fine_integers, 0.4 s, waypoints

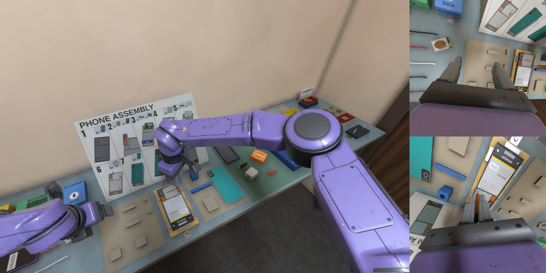R 541 -15 894, 0 0 -100, -77 64 0, 11. L 455 224 909, 49 -3 -87, 22 -96 15, 70. Base. Camera 131 -19 1450, 73 -17 -66, -22 -97 0
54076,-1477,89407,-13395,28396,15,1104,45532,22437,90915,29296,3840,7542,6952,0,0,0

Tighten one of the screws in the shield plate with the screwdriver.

54218,-1499,89586,-22315,22100,26,0,45565,22464,90903,29346,3891,7459,6952,-8,0,7
